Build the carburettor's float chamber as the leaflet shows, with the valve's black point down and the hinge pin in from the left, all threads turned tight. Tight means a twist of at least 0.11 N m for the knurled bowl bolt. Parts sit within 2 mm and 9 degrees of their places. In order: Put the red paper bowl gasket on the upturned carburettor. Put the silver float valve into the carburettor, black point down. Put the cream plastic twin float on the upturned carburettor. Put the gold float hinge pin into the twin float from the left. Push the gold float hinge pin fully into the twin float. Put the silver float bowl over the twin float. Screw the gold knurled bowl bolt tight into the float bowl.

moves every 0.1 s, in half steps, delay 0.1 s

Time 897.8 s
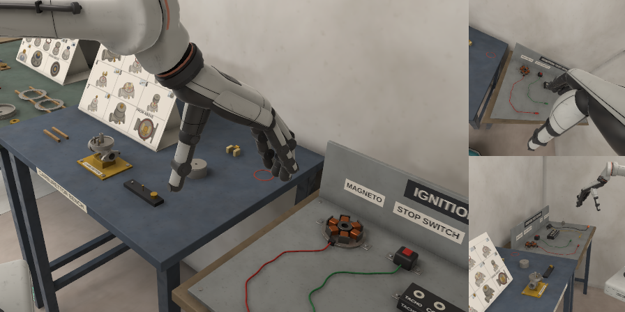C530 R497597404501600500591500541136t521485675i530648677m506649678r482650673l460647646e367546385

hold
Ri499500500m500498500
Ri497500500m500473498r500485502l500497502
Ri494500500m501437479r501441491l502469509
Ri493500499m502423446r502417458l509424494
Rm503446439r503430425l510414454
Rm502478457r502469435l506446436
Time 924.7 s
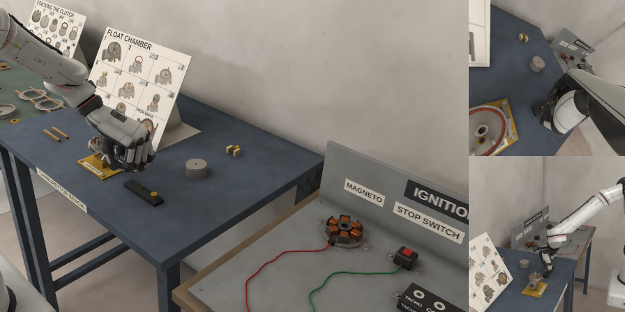C530 R435665510501600491600498491000t524557655i527575657m510563592r486560581l469559574e385549425

R448430547494542492500
R433428555497550490500
R425436558499552490500
R423454556502548492500
R430474550504542494500
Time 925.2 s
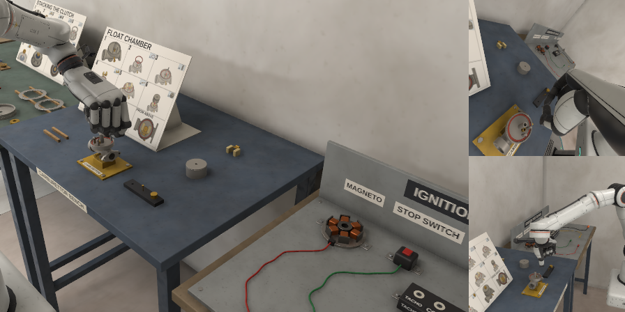C530 R419647524505599489586490450000t524557655i527575657m510563592r486560581l469559574e381556442

R446494539504532496500
R461510526502522500500
R481516513502512502500
R492514504
hold
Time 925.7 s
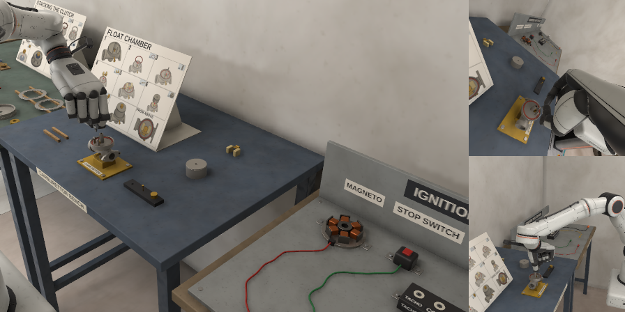C530 R408648532506599490573489432000t524557655i527575657m510563592r486560581l469559574e378565456

R500502496
hold
hold
hold
R502502498498500502500
R504508498494500502500
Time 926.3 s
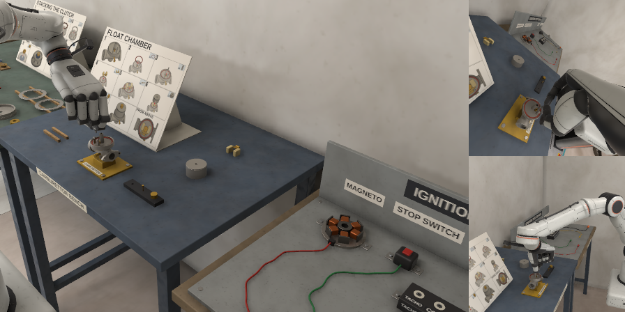C530 R408648532505599490573490432000t524557655i527575657m510563592r486560581l469559574e378565456

R506514498492500502500
R504518500494500504500
R504518498496500504500
R502514498498500502500
R500506498
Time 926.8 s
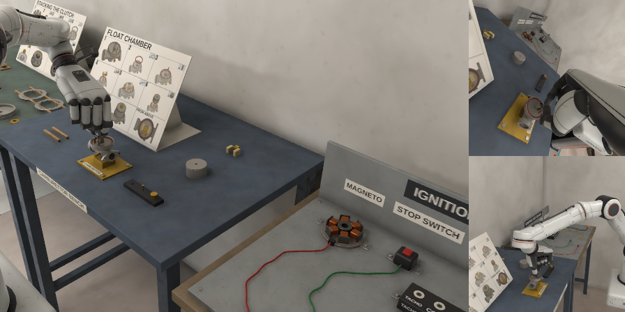C530 R409653532502599485573488433000t524557655i527575657m510563592r486560581l469559574e379568460

R500504498
hold
hold
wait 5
R500498498
R500498500498502500500
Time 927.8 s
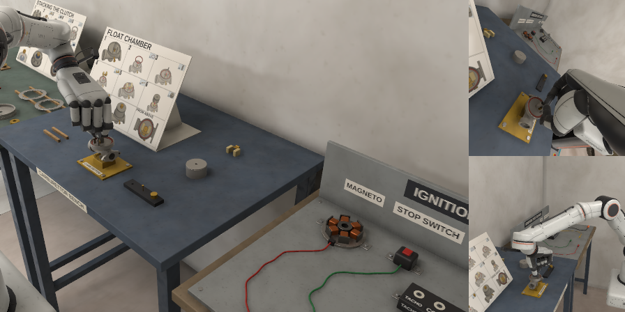C530 R409654532502599485573488433000t524557655i527575657m510563592r486560581l469559574e379569460

hold
R500500498
R500500496t501503499
R500502496t500502499i500497498m500500501r499500502l501499502
Rm500500503r500499503l501499503
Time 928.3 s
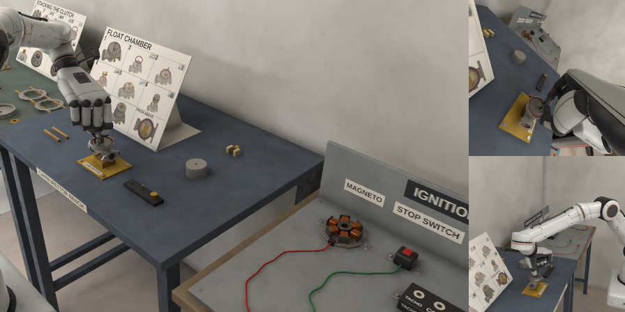C530 R409654532502599484573488432000t525557655i527575657m510563592r486560581l469559574e379570461

R500502498r500499503
Rm499500503r500499502l500499502
R500498498
hold
Rm500500501
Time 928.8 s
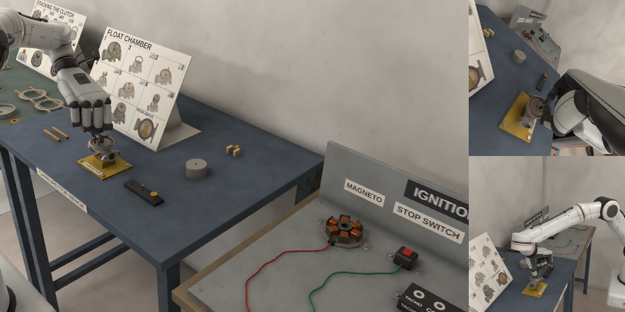C530 R408655532502599484573488432000t524557654i526575657m509562596r486559585l469557577e379570461

hold
Rr500500501
hold
Ri500499499m500500503r500500502l501500502
Rt500501500i500500499m500499505r500500503l501499503
Rt500497500i500503500m500500507r500498504l501499505
Rt500495500i499505500m500499505r500498504l501499504
Rm500500503r500500503
Rm500500502r500500503l500500502
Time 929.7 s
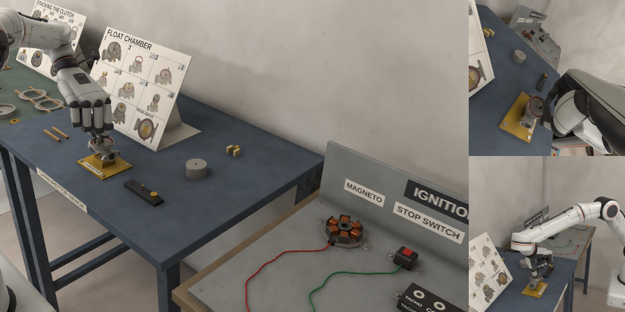C530 R408655532502599484573488432000t524555654i526579657m509561603r486557590l470555582e379570461

hold
Rm500501502r500500502
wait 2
R500494496
R500488496
R500478496
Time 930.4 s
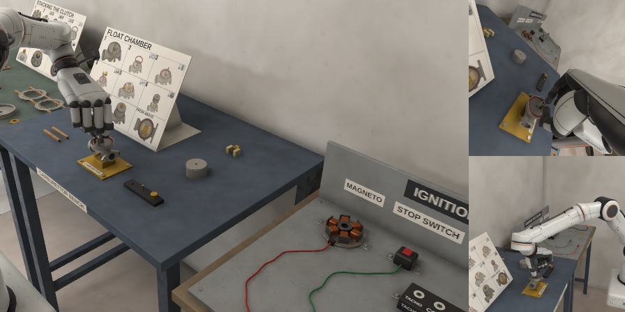C530 R408654532502599484573488432000t524552654i526581657m509562605r486557594l470555584e379570461

R498472494
R496478494
R498486494
R500492496
hold
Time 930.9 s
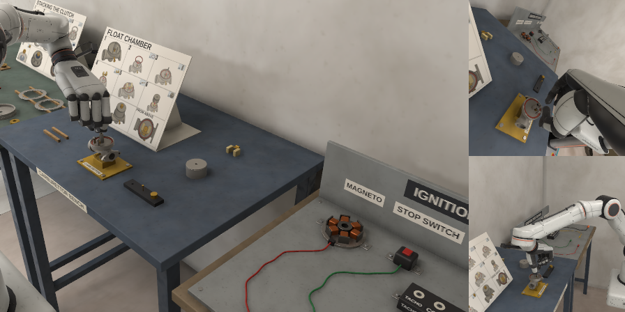C530 R408649532502599484573488432000t524552654i526581657m509562605r486557594l470555584e379568459

hold
hold
R504494500502500500500t500494500i499506500
R512490501504502500500t500489501i499511500
R530488508508504500500t499484502i498515500
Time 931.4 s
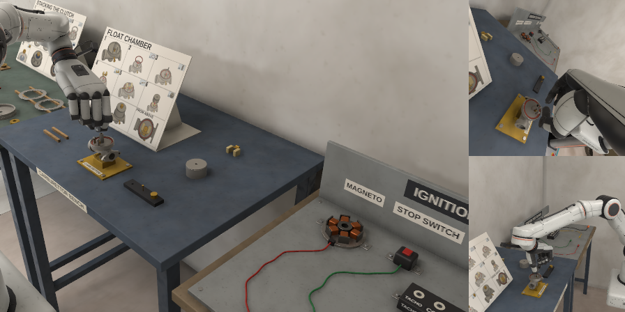C530 R409649532502599485572488432003t524549654i525584657m509562606r486557594l470555584e379568459

R551490515512504499500t499485501i498515501
R575492522516506497500t499490500
R596496527518506493500
R608506529519504489500i500501500
R614514528519502487500
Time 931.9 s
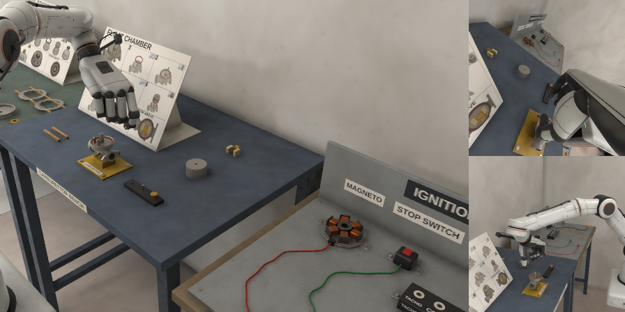C530 R428647539505600496569494428028t523532655i523602657m509562606r486557594l470555584e385569460

R612518528519502487500
R614518528519502487500
R613522526521502487500
R615522526523502487500
R613522524523500487500
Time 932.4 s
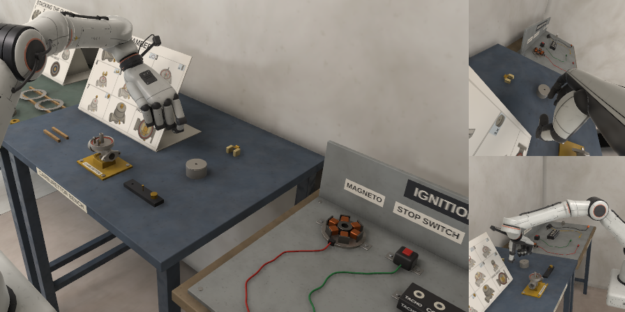C530 R459653547515598513567499425029t523532655i523602657m509562606r486557594l470555584e395573462

R615522524523498487500
R613524524521496485500
R613526526519492483500
R601528525517488483500
R587530520513486483500
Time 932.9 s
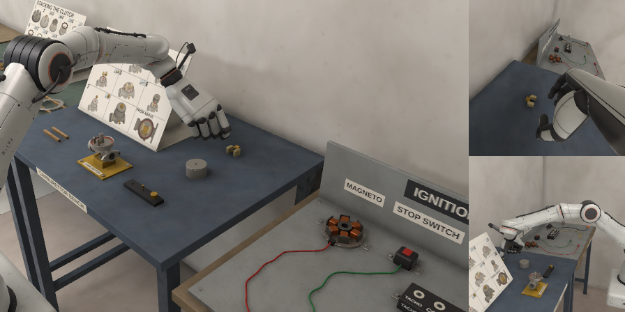C530 R490660556526592530570503428029t523532655i523602657m509562606r486557594l470555584e406579464

R563530515507488486500
R543528510505492490500
R520520505504494494500
R506514500
R500506498
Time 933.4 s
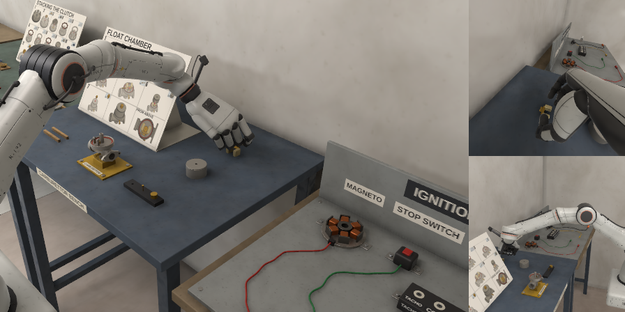C530 R504667560530588536576501435029t523532655i523602657m509562606r486557594l470555584e412584465

hold
hold
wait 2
R502502498500500498500
R502508496
R502514496
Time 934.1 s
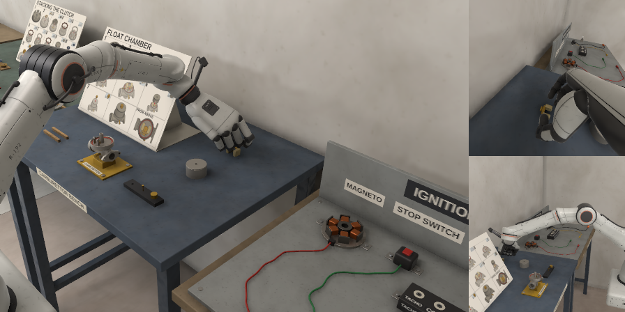C530 R504668560531588536576500435029t523532655i523602657m509562606r486557594l470555584e412584466

R502516498
R502520498500502500500
R502522498
R500518498
R500512496
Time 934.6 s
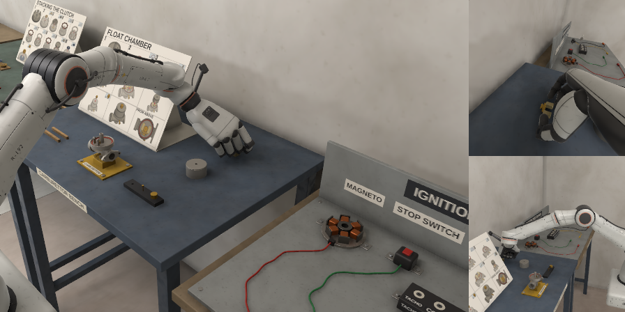C530 R504673560532588536575500434029t523532655i523602657m509562606r486557594l470555584e413587467

R500506496
R500504496
hold
R500498498
hold
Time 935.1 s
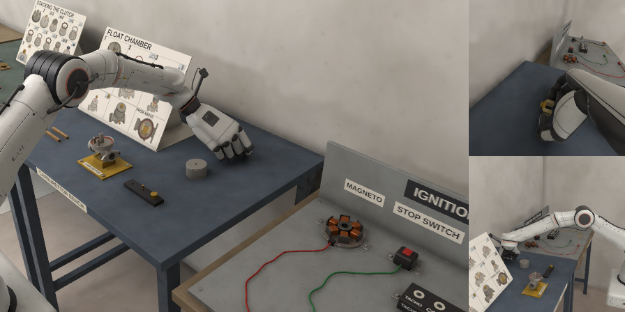C530 R504676560532588536575500434029t523532655i523602657m509562606r486557594l470555584e413587468

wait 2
Rt501505499i501495499
hold
Rt501505499
Rt500505500i500495500
Rt500504500
Rt500498500i500499500
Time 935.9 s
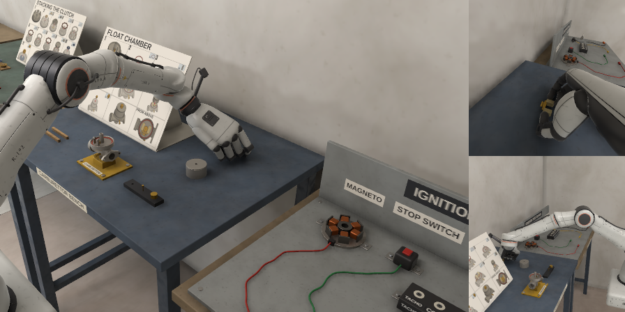C530 R504676560532588536575500434020t524537654i524596657m509562606r486557594l470555584e413588468

Rt500500499i500498499m500500499r500500499
Rt500503499i501496498m500499495r500500496l501501496
Rt500504499
Rt501505499i501495499m500500495r500500496l501501496
R500496498m500500495r500500496l501501497
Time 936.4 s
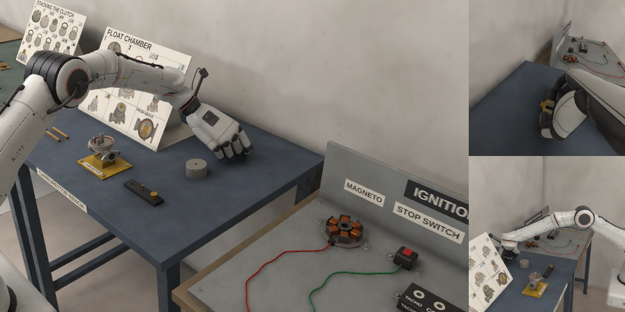C530 R504676560532588536575500434019t524537654i524594656m509561602r486557590l470556581e413588468

R500492498r500500496l501501497
R500486496t500505499m500500496r500501496l500501497
R500480496m500500496r500501496l500501497
R500478498
R500480498m500500496r499501496l500501497
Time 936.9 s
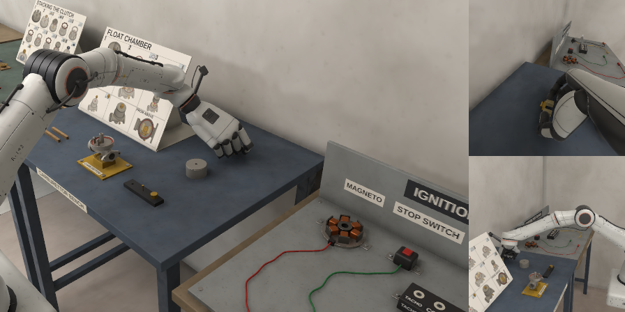C530 R504673559532588536575500434018t524538655i524594657m509562595r486558585l470558576e412587467

R500486498
R500490498m500501497r499501497l500501497
hold
Rm500502498r500502499
hold
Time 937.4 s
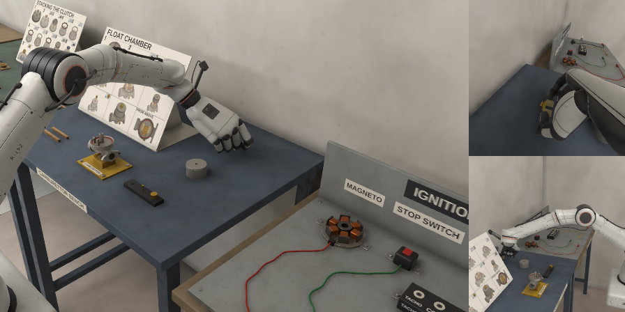C530 R504670560532588536575500434019t524538655i524594657m509563590r486559580l469559572e412586467

hold
R500492498502498500500
R498488498502494500500
R492484496502486500500
R486482497502476500500
R476480497502462498500
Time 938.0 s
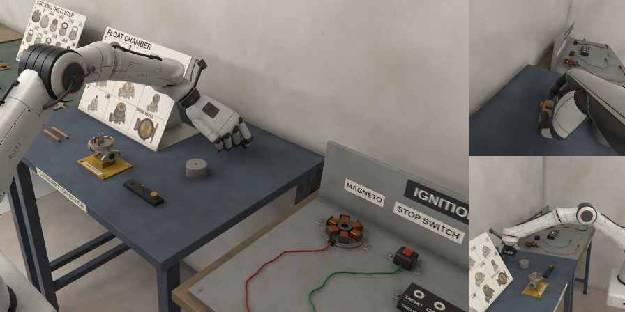C530 R503669560530587538579500438019t524538655i524594657m509564589r486560580l469559572e412582464

R468480498500450494500
R462482496498442492500
R460484496494438490500
R458486498493436488500
R456486498495436486500
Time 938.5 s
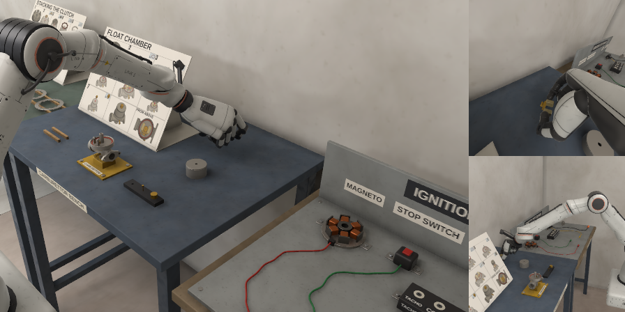C530 R494665561515587546598493481019t524538655i524594657m509564589r486560580l469559572e407567451

R454484496497434488500
R452482494497434490500
R449480491500434492500
R445480487500434494500
R439478483502432498500
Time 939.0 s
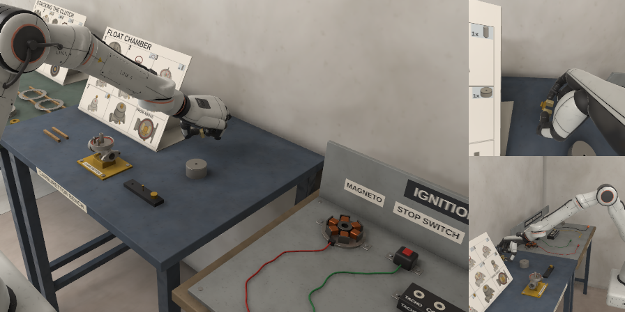C530 R480661560497589546590482540019t524538655i524594657m509564589r486560580l469559572e406559439

R433476479502432500500
R431476475500432502500
R427476476498432504500
R423474474496432504500
R421472474494430504500
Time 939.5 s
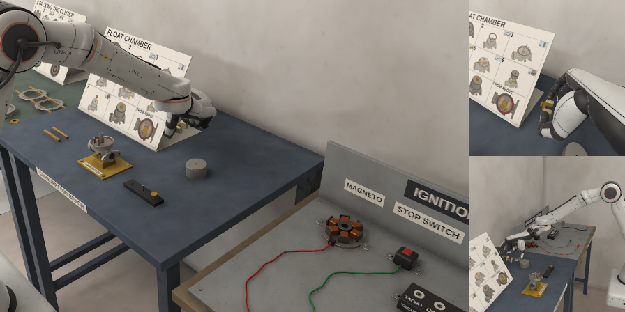C530 R461655555473590536550481585019t524538655i524594657m509564589r486560580l469559572e408556433

R420472472492432504500
R418472472490432505500
R414474470490432505500
R414474470490432505500
R410476469488432505500
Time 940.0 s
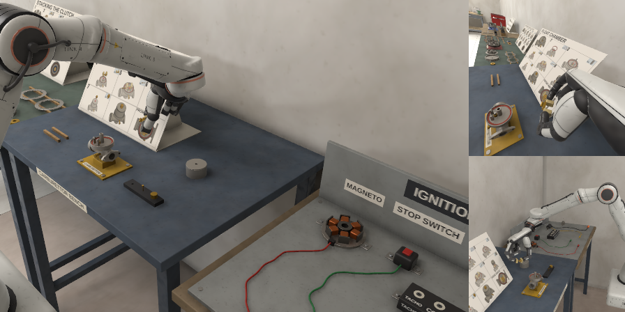C530 R438648546459591507490488599019t524538655i524594657m509564589r486560580l469559572e410559436

R410480469488434505500
R418490470486438505500
R431500473488446503500
R445510481490458503500
R461514486492472502500
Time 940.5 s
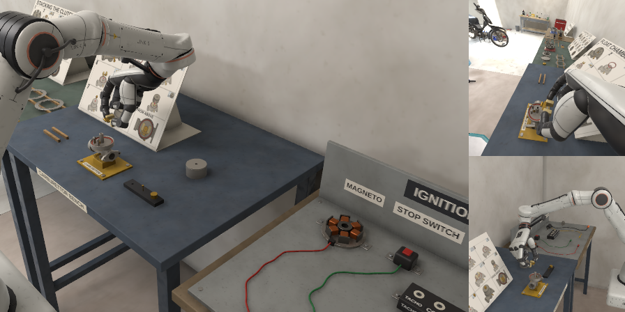C530 R418645538463590477442497581019t524538655i524594657m509564589r486560580l469559572e409564446

R480516491494484504500
R492512496t501505498r499501499
R500506498
hold
hold
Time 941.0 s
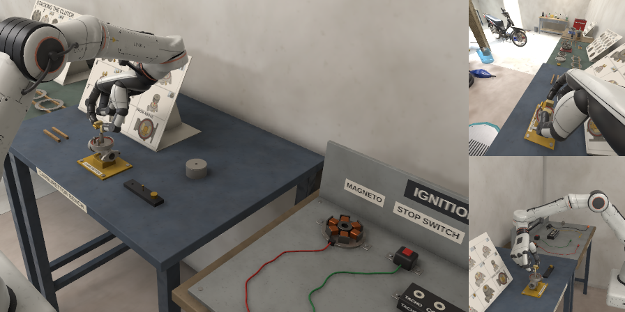C530 R411649535467588466428500569019t524538654i524594657m509564589r485561579l469559572e409568451

R500498496
hold
hold
R500498498
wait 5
R500502496
R500506496502500500500
R500512494
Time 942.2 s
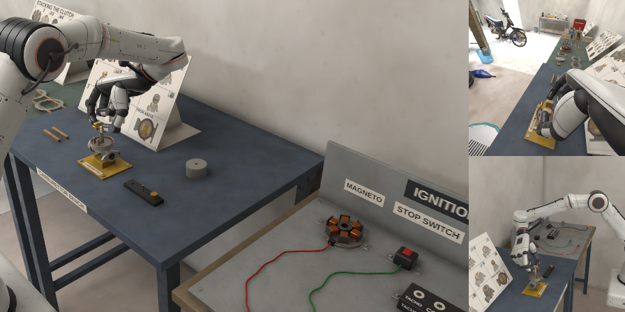C530 R411649535467588466428500569019t524538654i524594657m509564589r485561579l469559572e409568451

R500516494502500502500
R500520496
R500520496
R500516496t501504499i500496498
R500510498
